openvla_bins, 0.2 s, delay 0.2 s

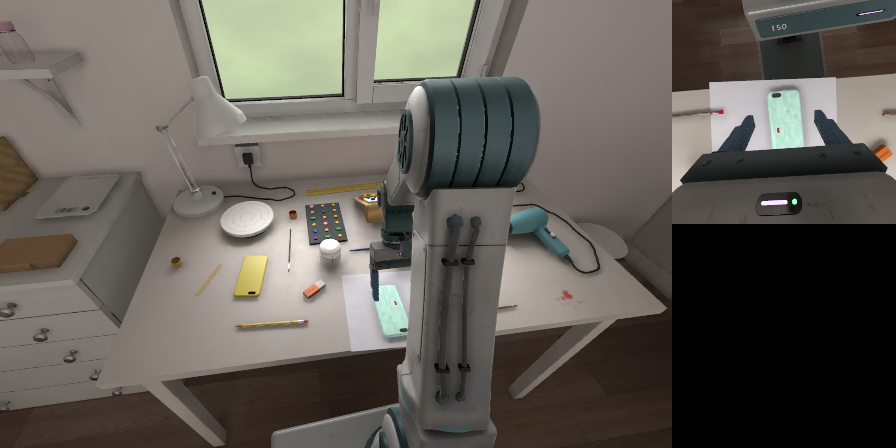R 138 156 685, 5 95 32, -99 9 -11, 86. Base. Head -11 42. Camera 1421, 0 -74 -67

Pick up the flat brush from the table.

134 128 128 133 118 120 193 128 128 128 128 128
